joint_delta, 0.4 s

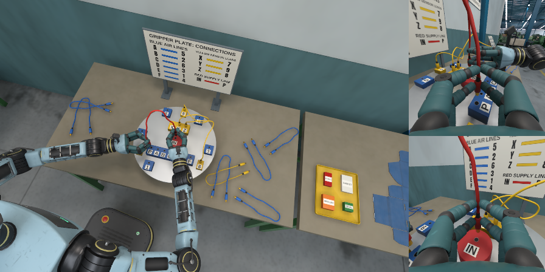R joints 17 58 -36 101 31 7 115, 604 -221 985, 85 52 -3, 53 -85 1, 2, tips 19 -7 132, 19 12 132, -19 13 131, -19 -9 131. L joints 35 23 -62 97 32 -4 101, 521 -119 980, 53 -85 -1, -85 -53 4, 0, tips 19 12 130, 19 -2 125, -19 -9 129, -19 14 131. Torso joints 705. Base. Camera 212 -443 1939, 41 9 -91, 36 -93 7

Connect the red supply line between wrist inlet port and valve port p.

R494480494476495512488498t500526484i500464476m500465478r500533477 L494495491478499521493500t500481490i500518489m500527484r500467480 B500500500
